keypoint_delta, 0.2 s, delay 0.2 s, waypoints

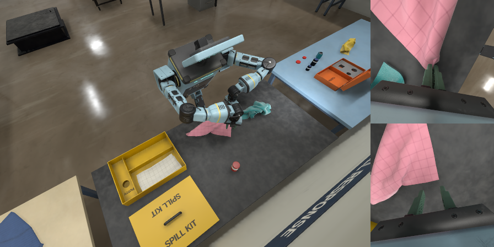R 269 1051 614, -1 100 1, 98 1 -19, 38. L 310 1141 853, 1 100 0, -51 0 86, 3. Base. Camera 1973, -5 85 53, 100 6 0

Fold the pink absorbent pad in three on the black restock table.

R510548500499500501499500501 L500499501499501503503500495 B500499500
